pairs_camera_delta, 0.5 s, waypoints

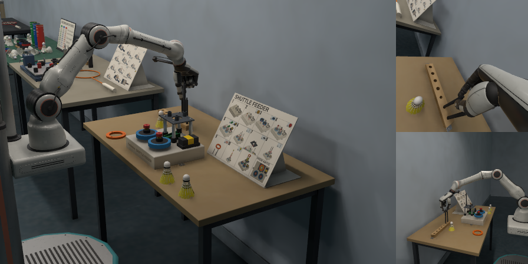R -80 -190 2556, 0 94 35, 37 -33 87, 0, tips 21 51 177, 23 80 178, 9 63 95, -14 57 84, -31 58 76. Base. Camera 875, 0 -94 -35

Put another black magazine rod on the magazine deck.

position x=-10 y=-61 z=-65 rotation rx=-0.1 ry=+0.0 rz=+0.0 thumb thumb_x=+1 thumb_y=+6 thumb_z=-2 index index_x=+1 index_y=-5 index_z=-2 middle middle_x=+0 middle_y=+0 middle_z=-4 ring ring_x=+0 ring_y=+2 ring_z=-3 little little_x=+0 little_y=+1 little_z=-2 | base forward=+0 left=+0 turn_left=+0.0
